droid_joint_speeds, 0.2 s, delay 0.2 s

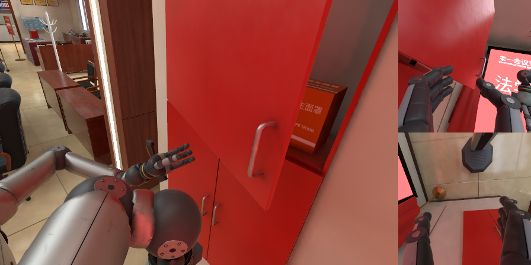R joints 4 145 40 121 -79 66 58, 336 -253 1425, 1 0 -100, 1 100 0, 126, tips 0 -75 145, 23 74 147, 0 74 147, -23 74 147. L joints 83 48 -96 112 47 7 -166, 583 23 1495, 33 -71 63, -94 -21 26, 43, tips 0 31 145, 23 -30 146, 0 -30 146, -23 -30 146. Torso joints 867. Camera 230 -396 1879, 62 62 -48, 73 -68 6

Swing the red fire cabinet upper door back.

[0.00, 0.00, 0.00, 0.00, 0.00, 0.00, 0.00, 0.00, 0.000, 0.000, 0.000, 0.000, 0.000, 0.000, 0.000, 0.000, 0.000, 0.000, 0.000, 0.000, -0.65, -0.91, 0.59, -1.45, 0.79, 0.87, 1.17, 0.65, 0.000, 0.000, 0.000, 0.000, 0.000, 0.000, 0.000, 0.000, 0.000, 0.000, 0.000, 0.000, 0.000]
